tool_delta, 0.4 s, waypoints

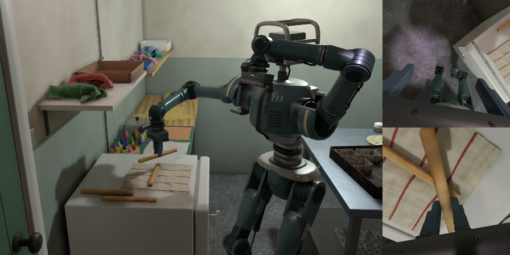R -160 691 1669, -1 100 -1, -67 0 74, 20. L 208 341 1241, -14 99 -10, -59 0 81, 110. Base. Camera 773, 0 32 95, 100 0 0

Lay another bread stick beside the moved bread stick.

R519449510500500450499 L500500500 B500500500
